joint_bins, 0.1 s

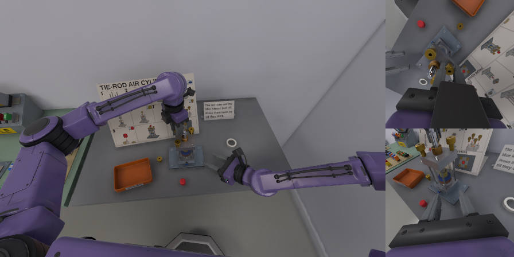R joints 103 45 37 129 -47 34 114, 431 -35 98, 51 73 -45, 83 -56 1, 44. L joints 80 34 103 97 -57 -121 -122, 511 110 180, 0 0 -100, 70 71 0, 22. Torso joints 822. Base. Head 6 51. Camera 125 8 681, 62 6 -78, 10 -99 0

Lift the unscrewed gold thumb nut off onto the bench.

128 128 128 128 128 128 128 119 134 129 120 128 129 135 170 1 128 128 128 128 128 128
